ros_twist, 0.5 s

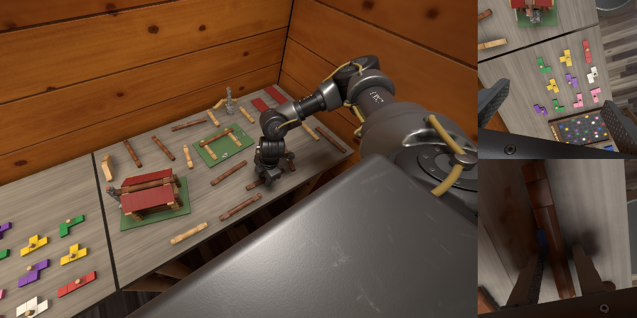R 380 -329 813, 0 0 -100, -100 6 0, 36. L 509 299 1264, 0 0 -100, -85 53 0, 110. Base. Camera 112 -38 1500, 49 -31 -82, -53 -85 0

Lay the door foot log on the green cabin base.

right_twist: {linear: {x: 0.000, y: 0.000, z: 0.001}, angular: {x: 0.00, y: 0.00, z: 0.00}}
right_gripper: {position: 0.013}
left_twist: {linear: {x: 0.000, y: 0.000, z: 0.000}, angular: {x: 0.00, y: 0.00, z: 0.00}}
left_gripper: {position: 0.110}
cmd_vel: {linear: {x: 0.000, y: 0.000}, angular: {z: 0.000}}
